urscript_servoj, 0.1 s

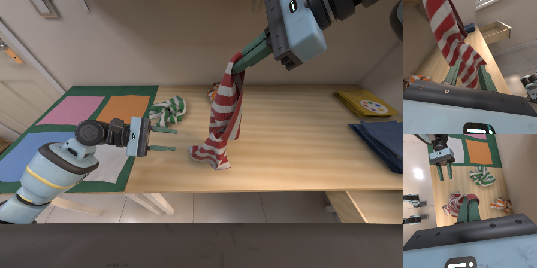R joints 128 44 -66 115 100 -74 -23, 470 -78 1180, 34 58 -74, 90 2 43, 2. L joints 51 43 -28 118 109 -56 -85, 435 89 966, 5 -97 -23, -84 8 -53, 42. Torso joints 406. Base. Head 0 52. Camera 189 0 1305, 62 0 -78, 0 -100 0
servoj([2.2312, 0.7635, -1.1603, 2.0105, 1.7411, -1.2879, -0.3931]) # right
rq_move(251) # right
servoj([0.8881, 0.7550, -0.4957, 2.0533, 1.8996, -0.9797, -1.4871]) # left
rq_move(158) # left
set_torso([0.406])
set_base([0.000, 0.000, 0.0000])
set_head([-0.0004, 0.8992])

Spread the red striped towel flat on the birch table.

servoj([2.2311, 0.7639, -1.1601, 2.0115, 1.7400, -1.2872, -0.3934]) # right
rq_move(255) # right
servoj([0.8846, 0.7560, -0.5192, 2.1042, 1.8587, -0.9039, -1.2957]) # left
